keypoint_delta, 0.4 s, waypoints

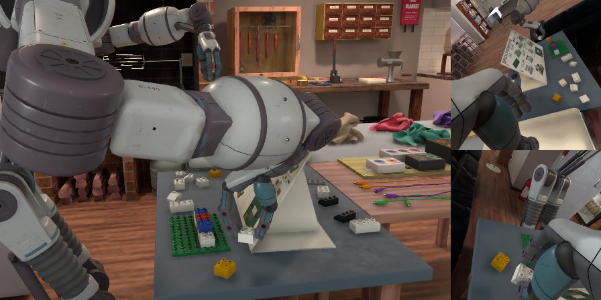R 40 363 738, 1 100 0, -93 1 37, 25, tips 21 35 153, 33 81 155, 10 80 155. L -65 118 1541, 0 100 0, -43 0 90, 46, tips 21 -25 153, 33 -91 155, 9 -91 154. Base. Camera 1224, 0 26 97, 100 2 0

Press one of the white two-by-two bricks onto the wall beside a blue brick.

R429493555487501518509500481t503528491i498485496m499486495 L500500500502499496498499505t500500500m500500500 B500500500
